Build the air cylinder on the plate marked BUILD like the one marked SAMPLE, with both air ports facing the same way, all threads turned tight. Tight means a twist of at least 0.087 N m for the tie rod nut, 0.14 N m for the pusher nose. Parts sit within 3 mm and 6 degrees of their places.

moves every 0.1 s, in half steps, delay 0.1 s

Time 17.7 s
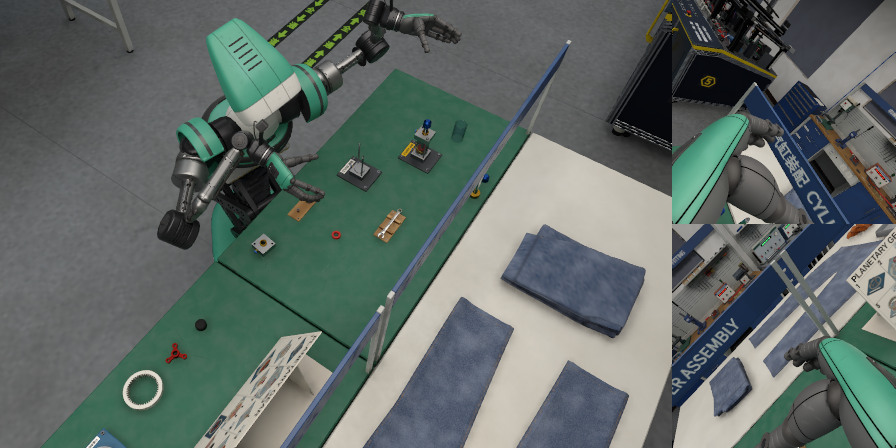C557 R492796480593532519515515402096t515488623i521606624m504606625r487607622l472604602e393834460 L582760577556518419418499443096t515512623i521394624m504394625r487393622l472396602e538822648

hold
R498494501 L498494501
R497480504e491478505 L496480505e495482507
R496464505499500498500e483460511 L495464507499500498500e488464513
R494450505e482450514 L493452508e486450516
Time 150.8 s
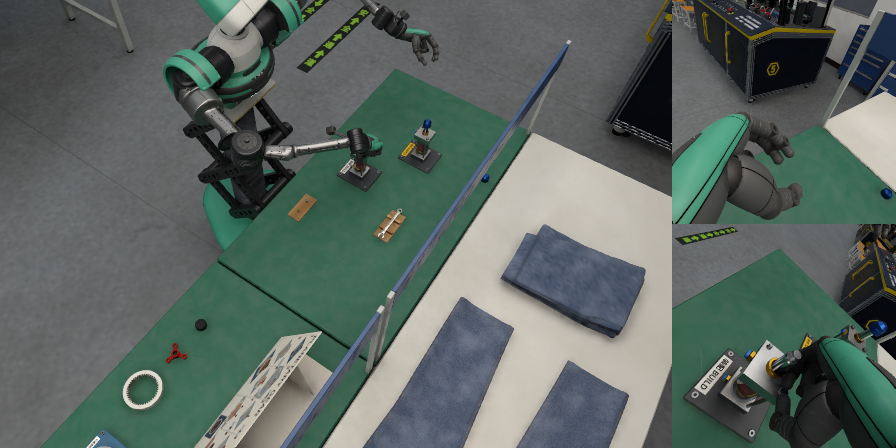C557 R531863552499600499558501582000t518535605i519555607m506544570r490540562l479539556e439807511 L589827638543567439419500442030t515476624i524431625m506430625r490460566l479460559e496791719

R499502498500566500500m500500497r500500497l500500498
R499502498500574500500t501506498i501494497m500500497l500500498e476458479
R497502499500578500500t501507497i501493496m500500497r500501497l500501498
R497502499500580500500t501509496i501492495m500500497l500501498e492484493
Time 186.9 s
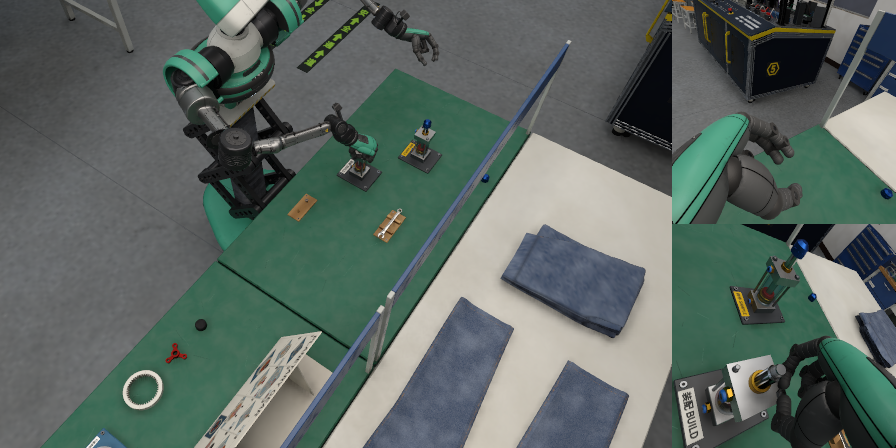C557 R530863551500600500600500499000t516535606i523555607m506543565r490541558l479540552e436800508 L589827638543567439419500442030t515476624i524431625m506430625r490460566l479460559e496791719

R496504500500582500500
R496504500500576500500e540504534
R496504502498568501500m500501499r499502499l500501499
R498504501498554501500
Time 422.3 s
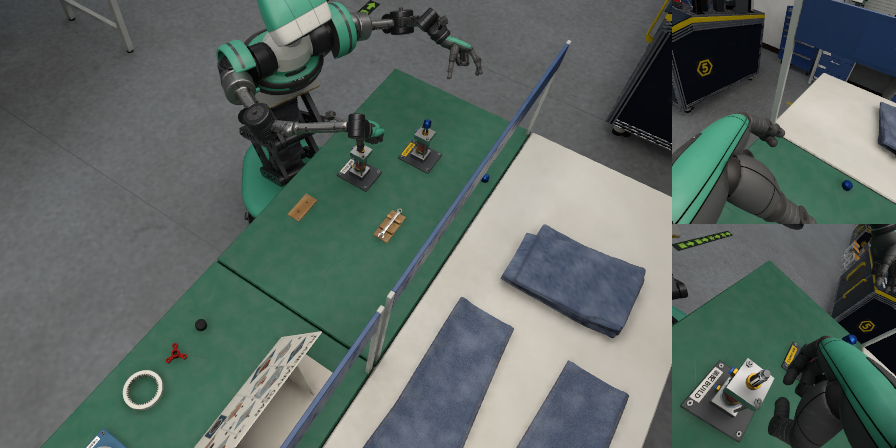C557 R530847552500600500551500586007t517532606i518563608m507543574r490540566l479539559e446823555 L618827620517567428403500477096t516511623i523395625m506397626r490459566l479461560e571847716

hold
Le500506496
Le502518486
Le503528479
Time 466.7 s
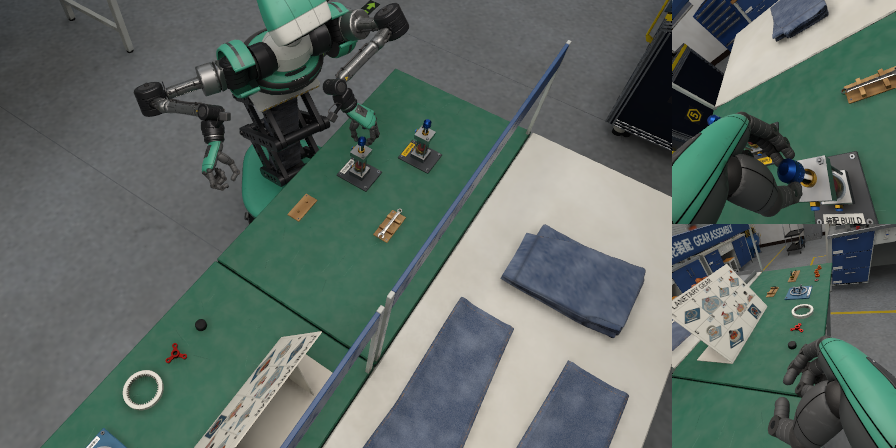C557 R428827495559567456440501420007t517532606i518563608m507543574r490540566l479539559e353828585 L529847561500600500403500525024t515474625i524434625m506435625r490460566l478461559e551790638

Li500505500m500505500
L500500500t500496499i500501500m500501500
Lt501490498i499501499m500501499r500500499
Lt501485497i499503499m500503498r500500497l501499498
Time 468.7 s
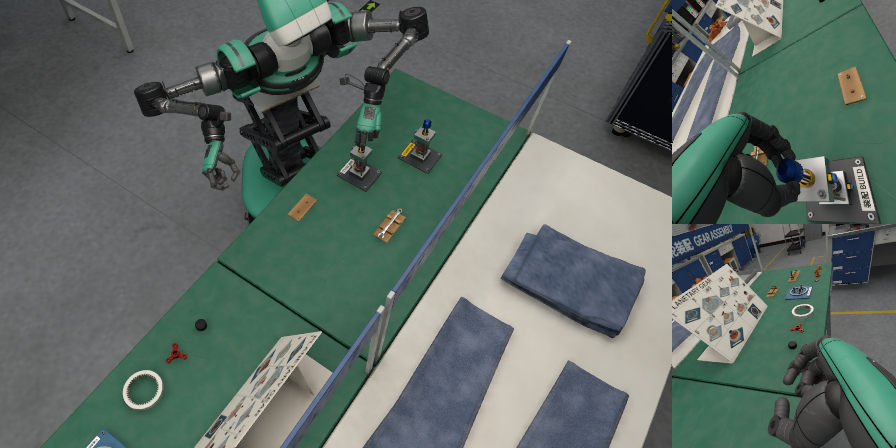C557 R428827495559567456440501420007t517532606i518563608m507543574r490540566l479539559e353829585 L529848560500600500530500595020t514472624i523437625m506438625r490458556l478458551e574806658

L497500499500598500500
L496500500500596500500
L496500502498592501500
L496500502498588501500e467514438
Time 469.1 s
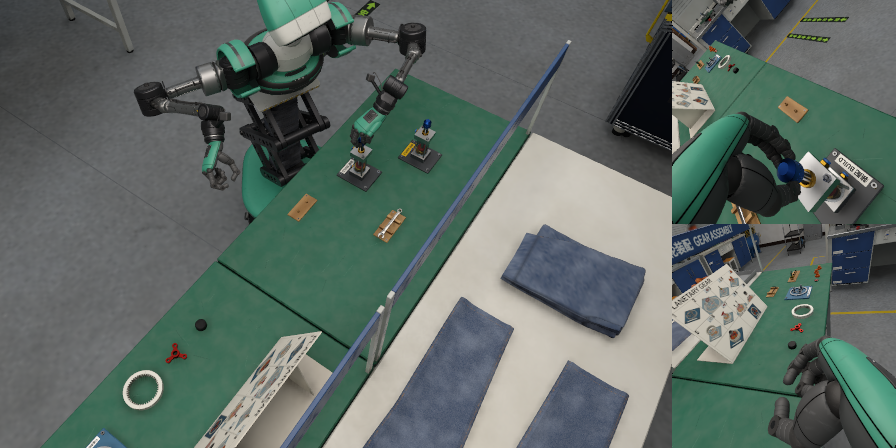C557 R428827495559567456440501420007t517532606i518563608m507543574r490540566l479539559e353828585 L529848560500600500586500552020t515472624i523437625m506439625r490458556l478458551e573816650

L496500502500582500500
L498498501501576497500
L499498503501570497500
L499498503500556500500
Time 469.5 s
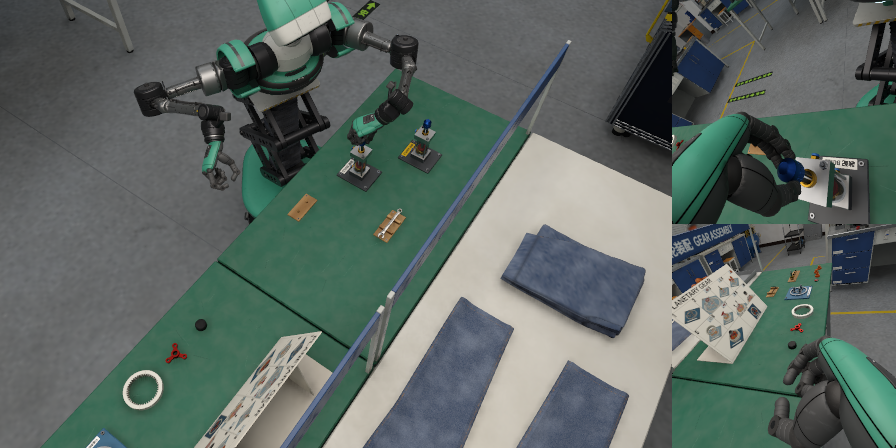C557 R428827495559567456440501420007t517532606i518563608m507543574r490540566l479539559e353828585 L528848560499600500600501495019t515472624i524437625m506439625r490458556l478458551e565819636

L499498503500530500500
L499498503501510497500
hold
hold
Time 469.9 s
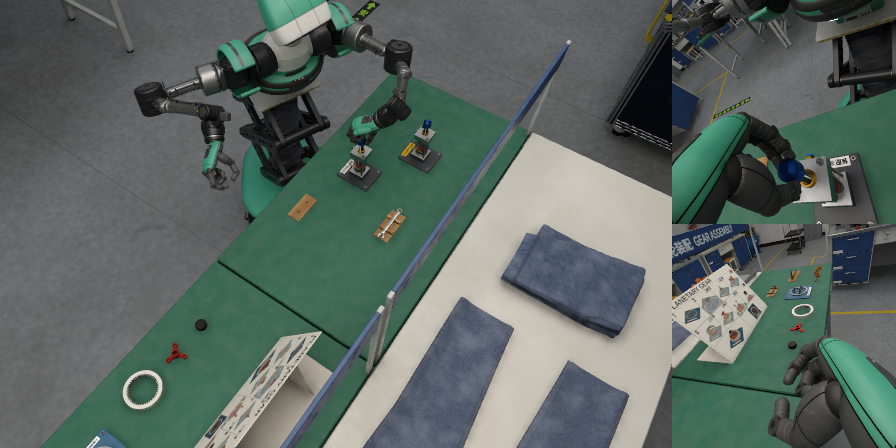C557 R428827495559567456440501420007t517532606i518563608m507543574r490540566l479539559e353828585 L528848560499600500597501475019t515472624i524437625m506439625r490458556l478458551e559819630

hold
L501498502500500500500t501490498i500505499m500503499
L500500500501496502500t500498500i500501500m500501500
L500500500500472500500t500501500i500499500m500499500e523496527
L499500503499444498500t500501500i499499500m500499500
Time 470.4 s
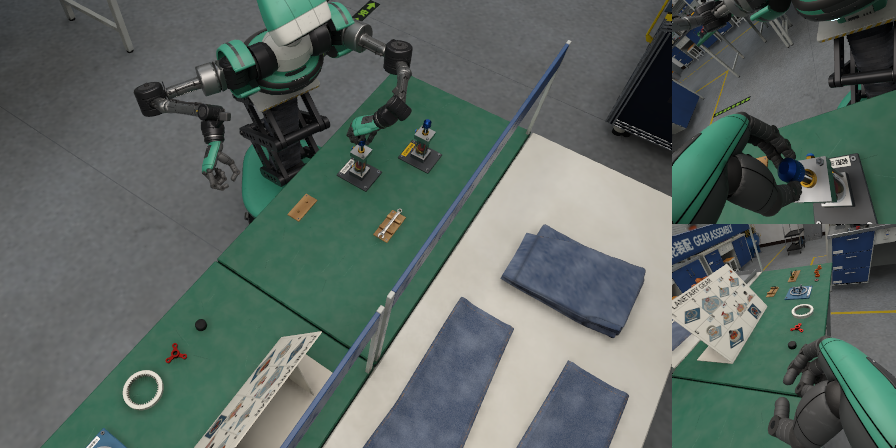C557 R428827495559567456440501420007t517532606i518563608m507543574r490540566l479539559e353828585 L528848560499600500599501484021t515473625i524436625m506439625r490458556l478458551e561819632

L502498504500426500500t500502500i500498500m500498500
L501500502500416500500t500502500i500497500m500497500e551494569
L500500500500408500500t501504500i500496500m500496500
L501498502500404500500t500502500m500495500r500500501l500500501e536472576
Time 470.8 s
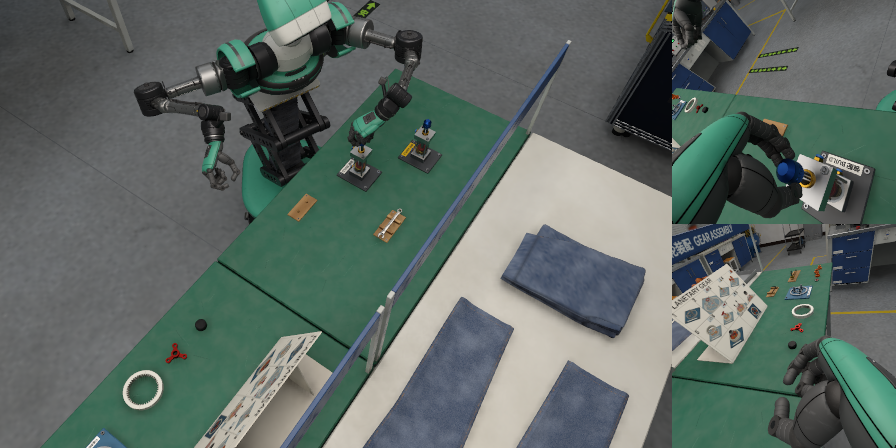C557 R428827495559567456440501420007t517532606i518563608m507543574r490540566l479539559e353828585 L529848560501600500594499535026t515475625i524433625m506436625r490458556l478458551e569818642

L501498502500400500500m500496500r500502503
L501498502500398500500i500499500m500497500r500502506l501502505
L499498503498398501500t500499500r500500504l501501503
L498498501500398500500r500500503l501502505e487438522
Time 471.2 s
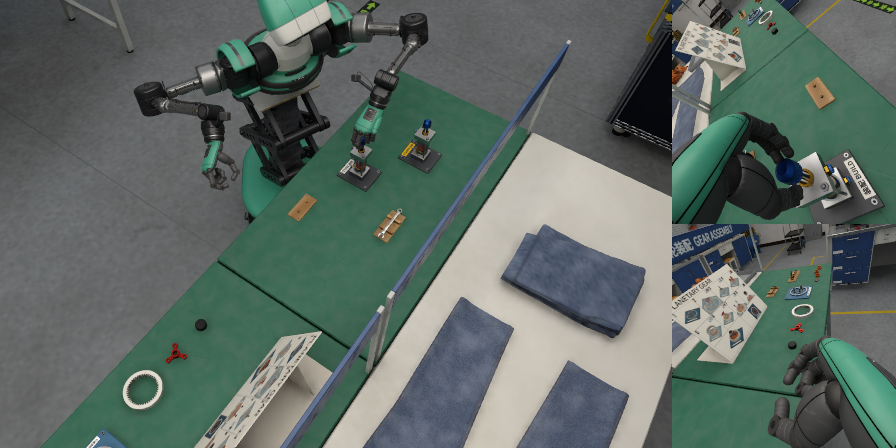C557 R428827495559567456440501420007t517532606i518563608m507543574r490540566l479539559e353828585 L529848560500600501544499590031t515477625i524431625m506431625r490460560l478460554e575811656

L500498500500398500500r500500502l501501504
L502498499502394499500
L502498499502394499500r500500502e451440460
L500498500501396497500r500500502l500500502
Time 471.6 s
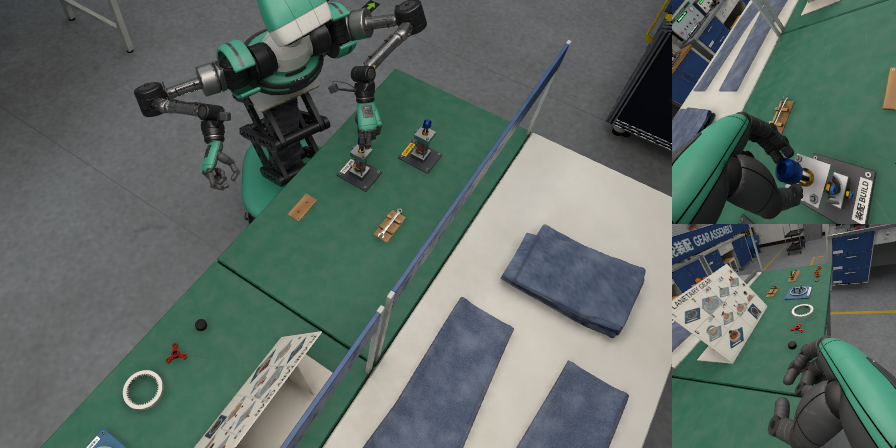C557 R428827495559567456440501420007t517532606i518563608m507543574r490540566l479539559e353829585 L529848560499600500469499595031t515476625i524431625m506431625r490459563l479461558e570799657

L501498502501402497500r500500502
L503498501501410497500r500500502e439470441
L503498501502418499500
L498498501502426499500
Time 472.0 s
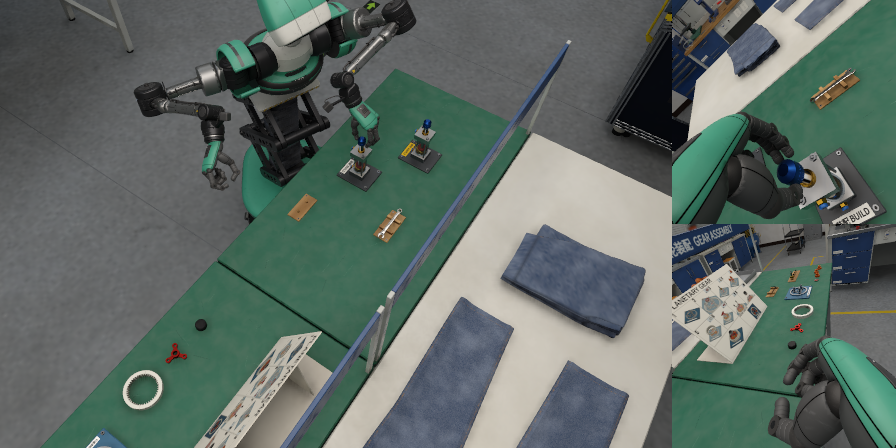C557 R428827495559567456440501420007t517532606i518563608m507543574r490540566l479539559e353829585 L530848560500600499415501552031t515476625i524431625m506431625r490459565l478461560e558790646

L498500501502450499500
L500500500502478499500
hold
hold
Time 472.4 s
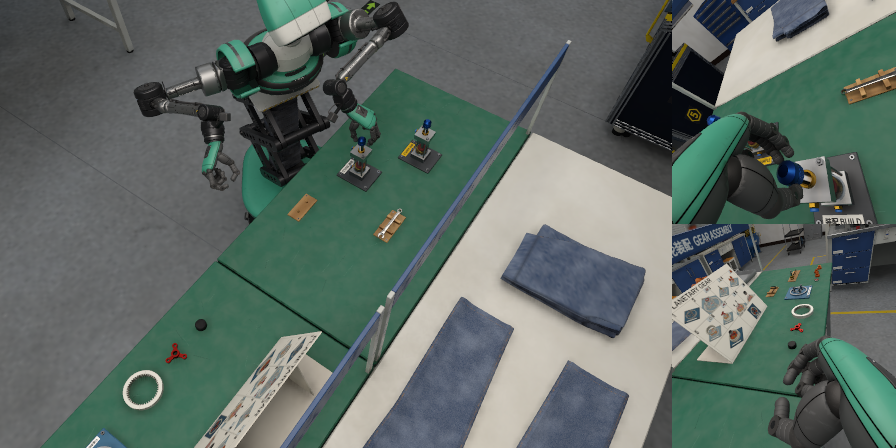C557 R428827495559567456440501420007t517532606i518563608m507543574r490540566l479539559e353828585 L529848560501600500403501524031t515476625i524431625m506431625r490459566l478461560e551789638

Lt500498500i500501500m500501500
Lt500494500i500505500m500505500
hold
L501500502t500499499i500505500m500505500
Lt500501499i500505500m500505500
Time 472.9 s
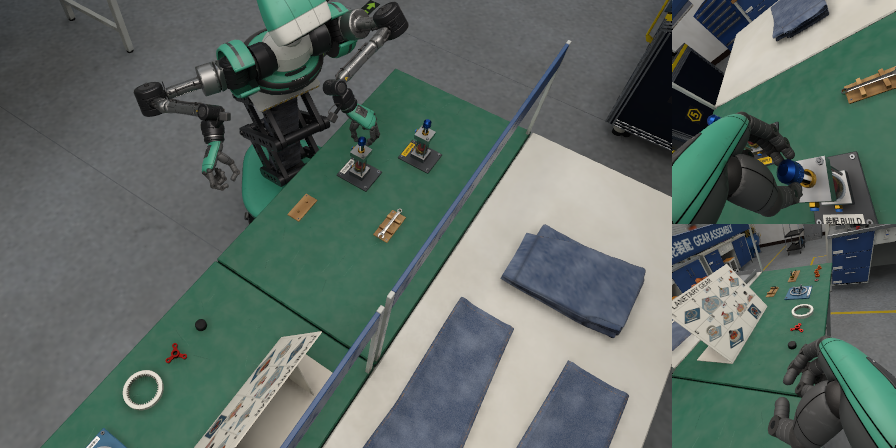C557 R428827495559567456440501420007t517532606i518563608m507543574r490540566l479539559e353828585 L529848560500600500403500525024t515474625i524435626m506435625r490459566l478461560e551789638

Li500506500m500505500
Li500501500m500505500
Lt500496499i500502499m500501499
Lt500489498i499504498m500502498r500500498l500500498
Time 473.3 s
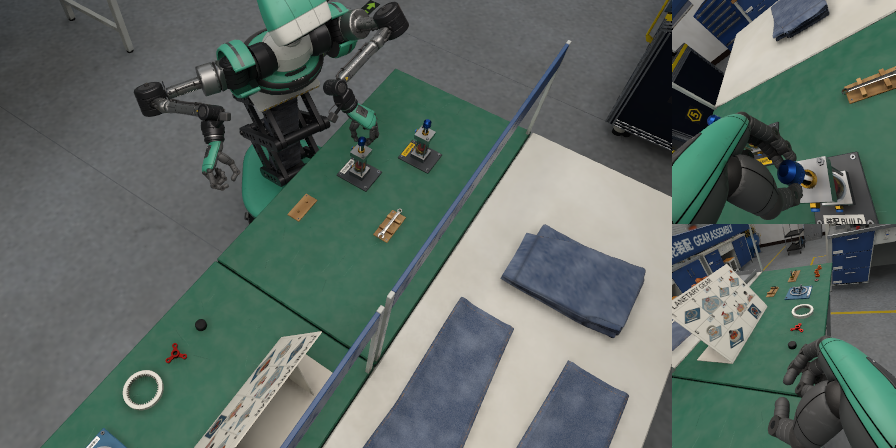C557 R428827495559567456440501420007t517532606i518563608m507543574r490540566l479539559e353828585 L530848561500600500403500525023t515476624i524438626m507439626r490459566l478461560e551789638

Lt501486497i499506498m500503498r500500497l501500497
Lt501489498i499505499
Lr500500497l501499497
Lr500500497
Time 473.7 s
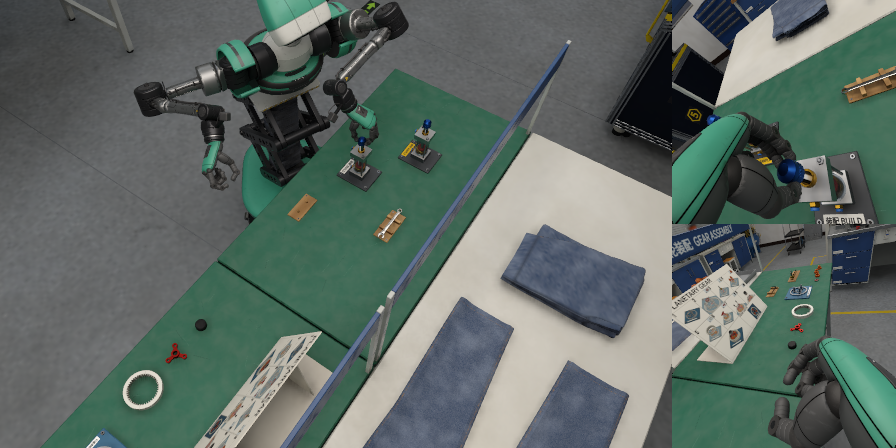C557 R428827495559567456440501420007t517532606i518563608m507543574r490540566l479539559e353828585 L529848561500600500403500525020t515473624i524438626m507438625r490459563l479461557e551789638

L500498500500518500500i499506498l501500498
L500500500500544500500r500499497l500500498e526498529
L500500500498562501500
L498498501498570501500t500491498r500499497l500500498
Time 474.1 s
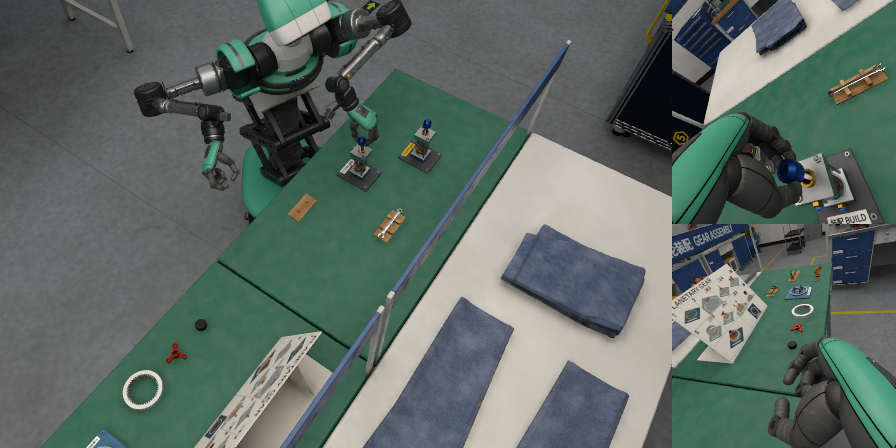C557 R428827495559567456440501420007t517532606i518563608m507543574r490540566l479539559e353829585 L529848560501600500414500551020t516473624i524438626m507439625r490459559l479460554e556789643

L498500501500578500500e551518552
L497500499500584500500r500499498l500499498
L496500500499588503500t500489497i499507498m499504498r500499498
L496500502499592503500t500488497i499508498m499505498e548544545
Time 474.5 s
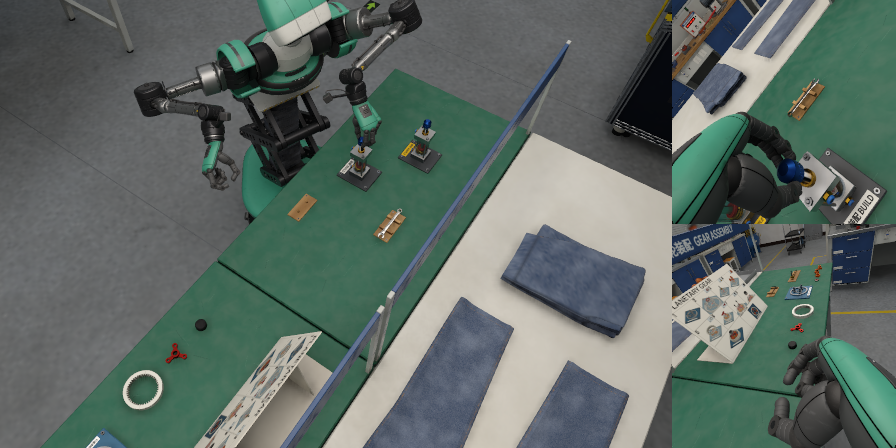C557 R428827495559567456440501420007t517532606i518563608m507543574r490540566l479539559e353829585 L529848560501600500459500591020t515473624i524438626m506438625r490458557l478459552e567795654

L496500502498596501500t501487497m499506498r500499499l500499499
L496500502498598501500m500506498
L498500501501598502500
L497500499501600502500i498509497
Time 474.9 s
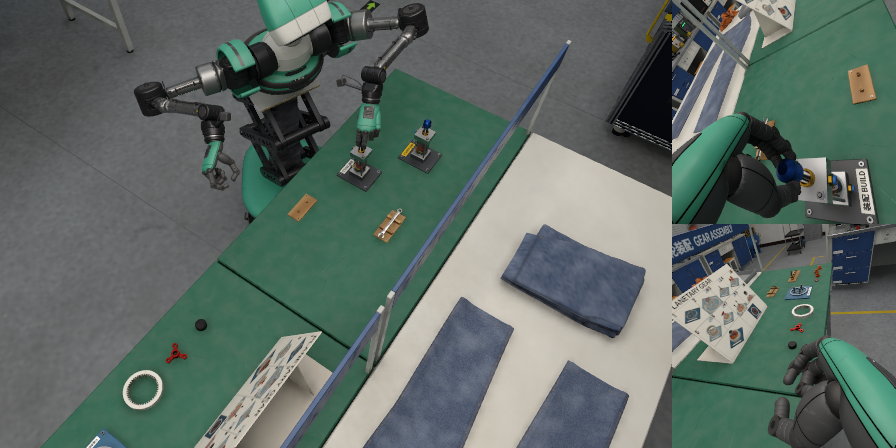C557 R428827495559567456440501420007t517532606i518563608m507543574r490540566l479539559e353828585 L529848560501600500521500598019t515472624i524437626m506438625r490457556l478459551e573804659

L497500499498598501500e502546468
L498500501498596501500
L498500501500594500500
L498500501500590500500
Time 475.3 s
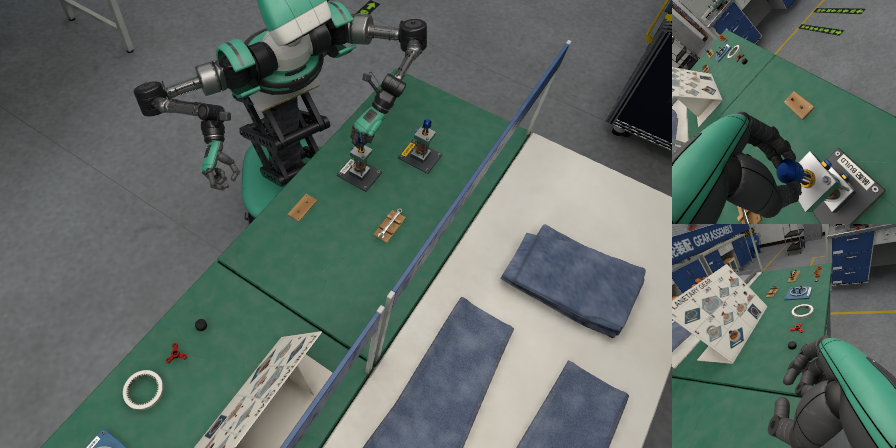C557 R428827495559567456440501420007t517532606i518563608m507543574r490540566l479539559e352828585 L529848560500600500586500552019t515473624i523438626m506439625r490457556l478458551e572816649

L498498501500584500500e462512434
L498498501500578500500
L498498501500572500500
L501498502498566501500
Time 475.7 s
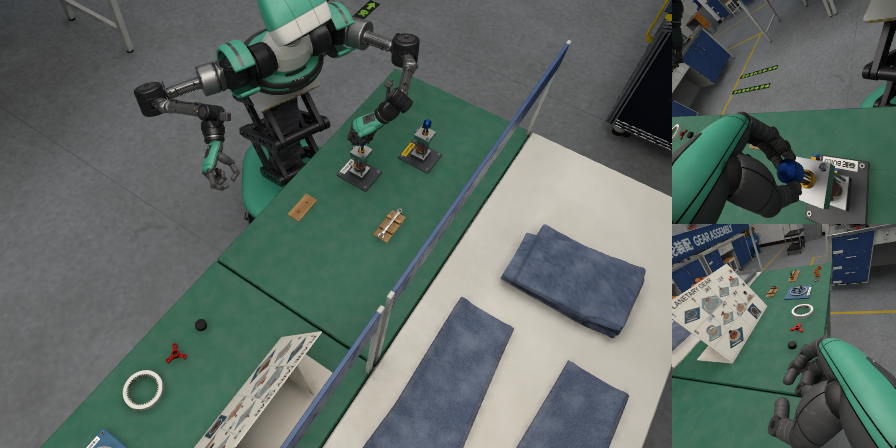C557 R428827495559567456440501420007t517532606i518563608m507543574r490540566l479539559e353828585 L528848560500600500600500501019t516473624i523438626m506439625r490457556l478458551e566818638

L501498502500544500500
L500498500499518498500
hold
hold
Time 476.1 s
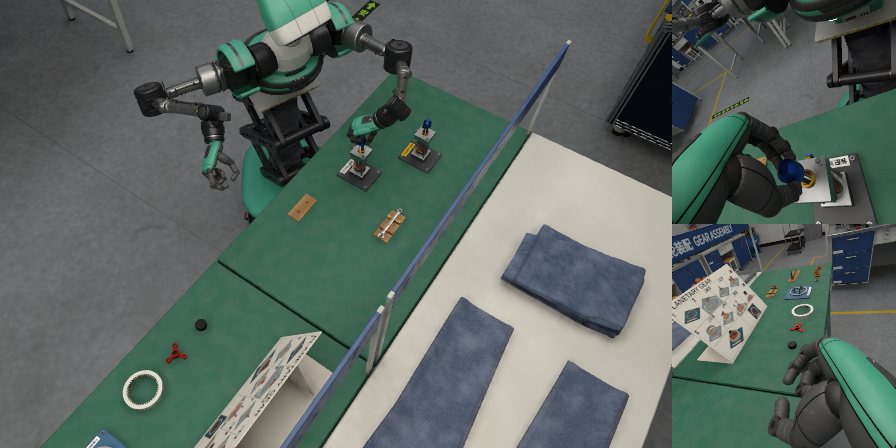C557 R428827495559567456440501420007t517532606i518563608m507543574r490540566l479539559e353828585 L528848560499600500597500475019t516473624i523438626m506439625r490457556l478458551e559819630

hold
hold
L501496502
hold
L500496500t499487496
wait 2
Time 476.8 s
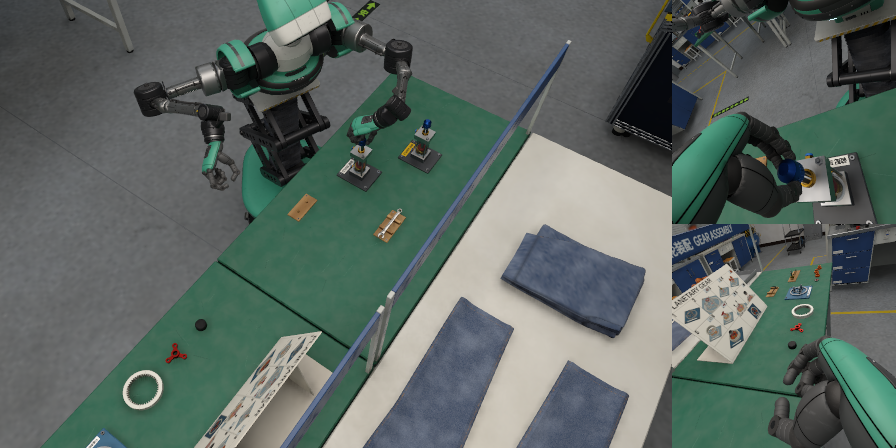C557 R428827495559567456440501420007t517532606i518563608m507543574r490540566l479539559e353828585 L528848560500600500597500475019t516473624i523438626m506439625r490457556l478458551e559819630

Lt499491498i500505498m500503499
L500496500500494500500t500498500i500501500m500501500
L500496500500470500500t500501500i500499500m500499500e523496522
L499496503500444500500t500501500i499499500m500499500
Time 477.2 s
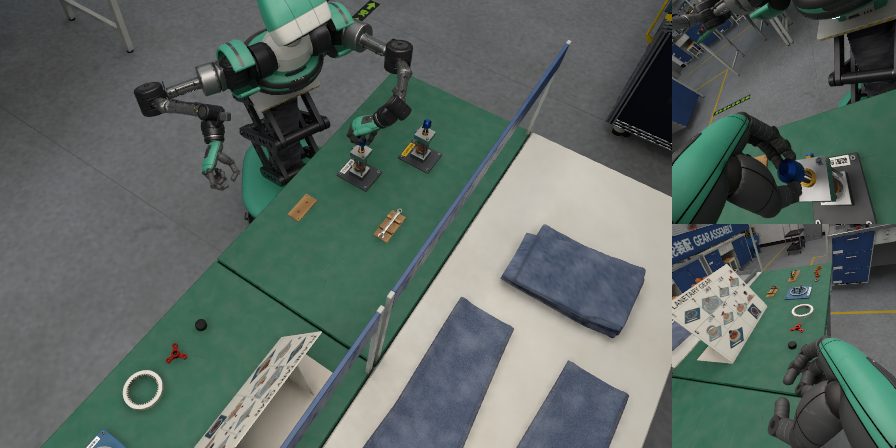C557 R428827495559567456440501420007t517532606i518563608m507543574r490540566l479539559e353828585 L528848560500600500598500480021t516474624i524437626m506439625r490457556l478458551e560819630

L500498504500426500500t501502500i499498500m500498500e551492561
L501500502500416500500t501502500i500497500m500497500
L501500502500406500500t501504500i500494500m500493500r500501502l500501501e544480578
L501500502500400500500t500502500r500503503l501503503
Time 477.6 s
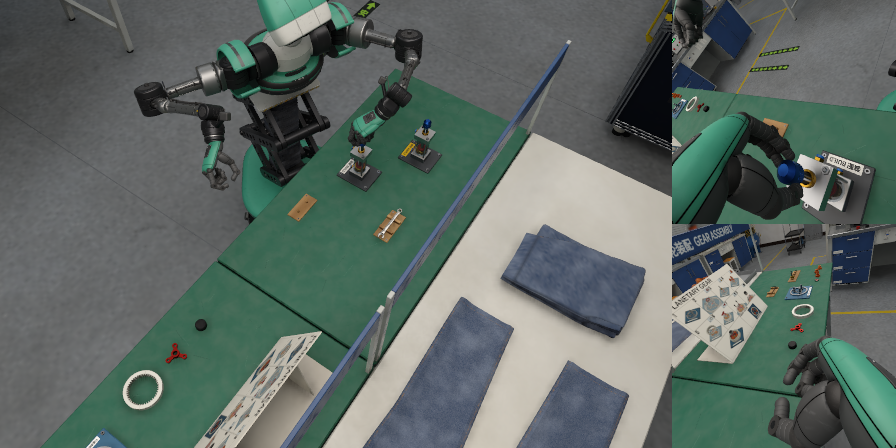C557 R428827495559567456440501420007t517532606i518563608m507543574r490540566l479539559e353829585 L529848560501600500593499536026t516476624i523434626m506436625r490457556l478458551e569817643

L501500502500398500500t499500500i500497500r500502506l501502505
Re501500502 L501502502500400500500t499498500r500501504e510454555
L500498500498400501500r500500503l500500502
L498498501498400501500r500500502l500500502
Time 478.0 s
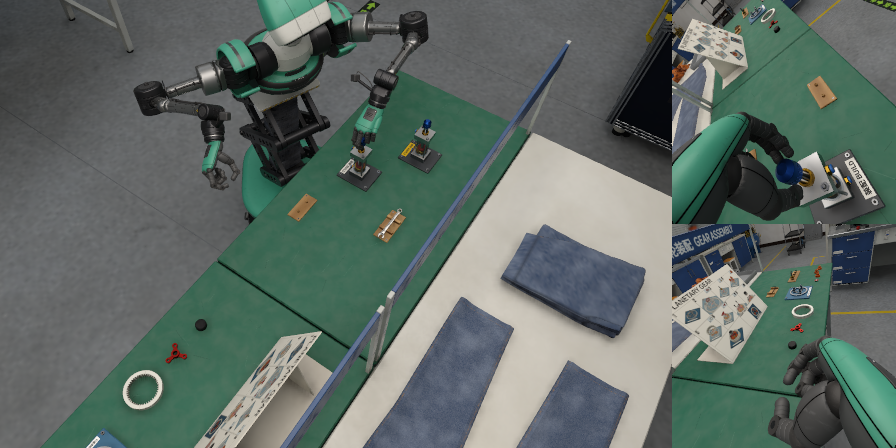C557 R428827495559567456440501420007t517532606i518563608m507543574r490540566l479539559e352828585 L529848560501600500534500594031t515477624i523430626m506430625r490459562l479461556e574807658

L499498503500400500500r500500502e472438498
L501500502502398499500r500500502
L502498499502400499500r500500502l501500502
L502498499500406500500r500500502e445448454
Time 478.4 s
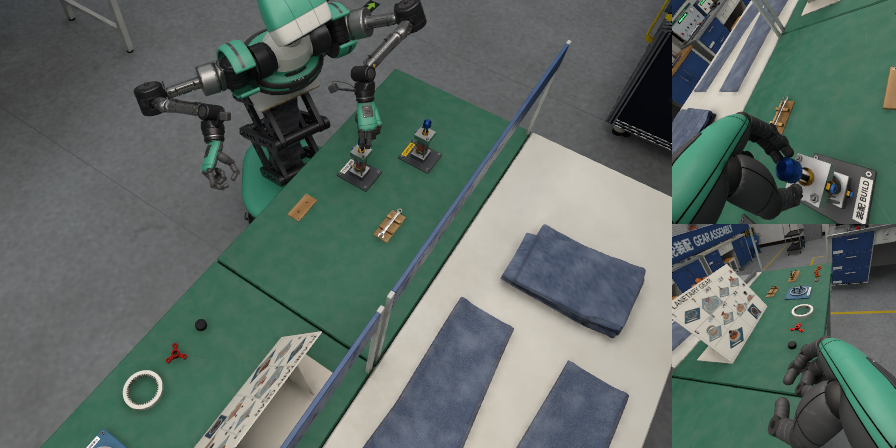C557 R428827495559567456440501420007t517532606i518563608m507543574r490540566l479539559e353828585 L529848560500600500470500595031t515476624i523430626m506430625r490460564l478461557e569797657

L501500502502414499500r500500502
L501498502502422499500l500500501
L500500500502446499500
L500500500501476497500
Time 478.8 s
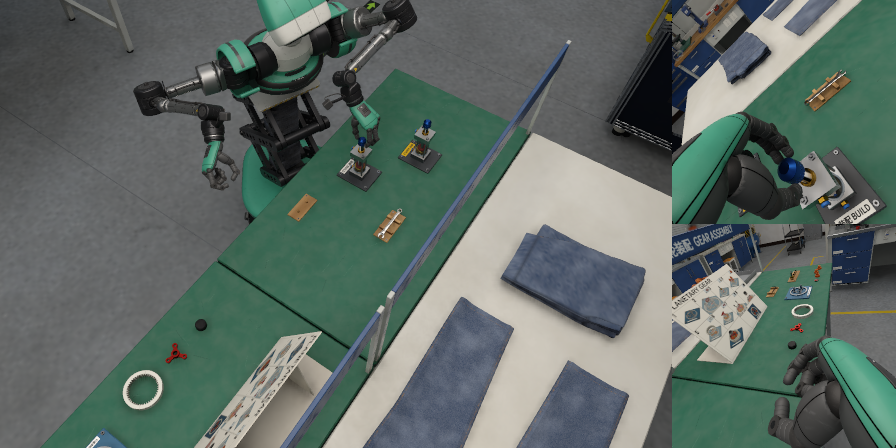C557 R428827495559567456440501420007t517532606i518563608m507543574r490540566l479539559e352828585 L529848560500600499421500561031t515476624i523430626m506430625r490460566l479461559e559789648

L501500502502494499500
hold
Li500502500m500501500
Lt500495500i500506500m500505500
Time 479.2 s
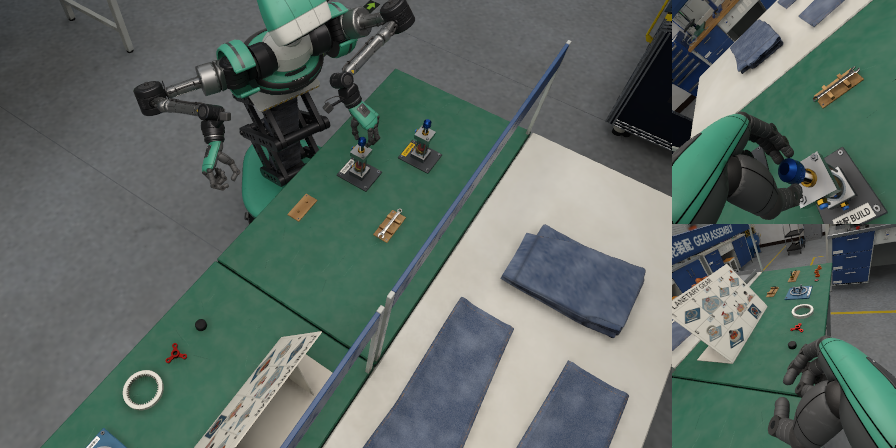C557 R428827495559567456440501420007t517532606i518563608m507543574r490540566l479539559e352828585 L530848561500600500417500556031t515476624i523430626m506430625r490460566l479461559e556788645

hold
L500498500t500495500i500506500m500505500
Lt500501500m500505500
L500500500500514500500t500501500i500501500m500505500
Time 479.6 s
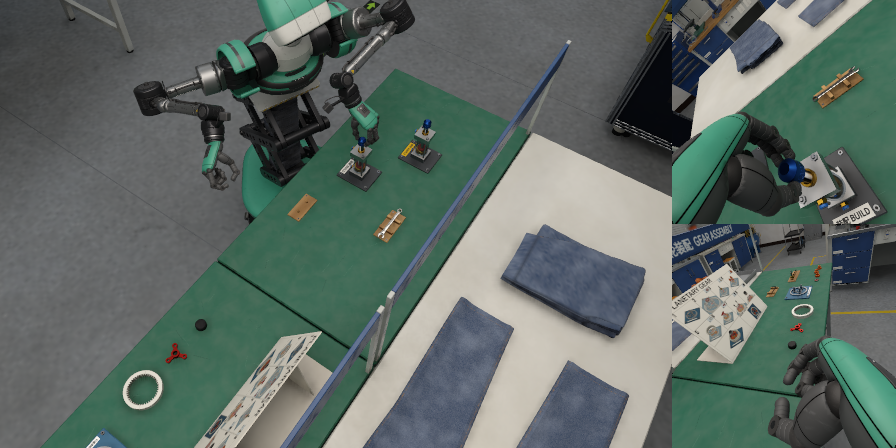C557 R428827495559567456440501420007t517532606i518563608m507543574r490540566l479539559e352828585 L530847560500600500418500557023t515474625i524436626m506436626r490460566l479461559e556788645

L500502500500538500500i500501499m500505500
L498504501498556501500t500491498i500506498m500503498e537516537
L498504501498566501500t502477493i499513496m500507496r500500498l500499498
L497502499498568501500t502477493m500507496r500500497l501500497
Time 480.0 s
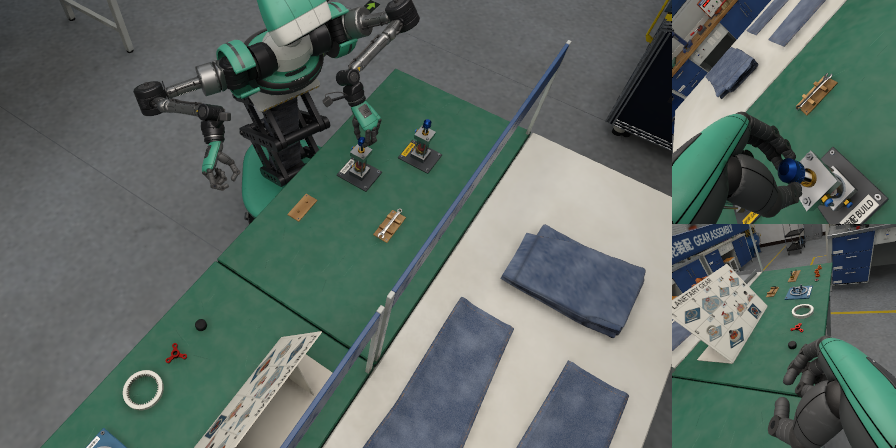C557 R428827495559567456440501420007t517532606i518563608m507543574r490540566l479539559e353828585 L530848560501600500444500583019t515472624i524437625m506440624r490460565l479461559e564792652

L497500499500562500500t502476492i497514496m500509496l501500497e534528532
L497500499500542500500t503475491i497515495m499510496r500500497l501499497
L496500502500518500500r500500497l501500498
L496500502t504475491l500500498
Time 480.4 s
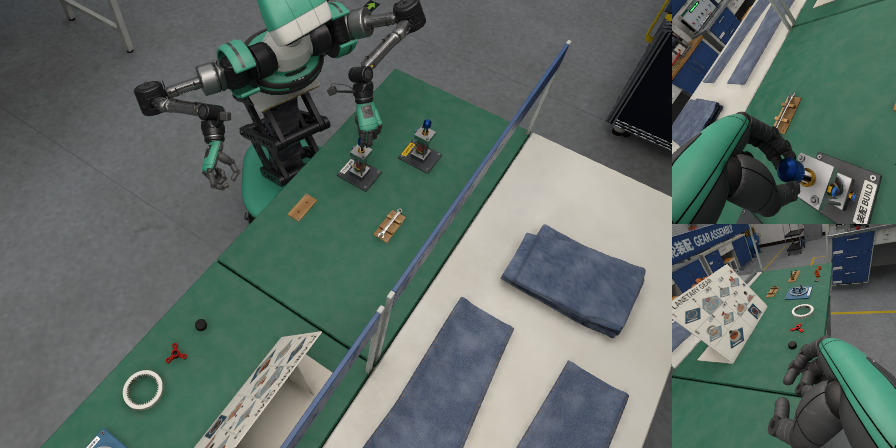C557 R428827495559567456440501420007t517532606i518563608m507543574r490540566l479539559e352828585 L530848560501600500472501596017t514471624i524438626m506440624r491460562l479460556e568796656

L498500501501500502500t505472490i497517494m500511495r499500497l500500498
Lt505469487i497518493m500512494l500500498
L498500501500500500500t506466485i496520492m500514493r500499497l500499498
L498500501500514500500l500499498
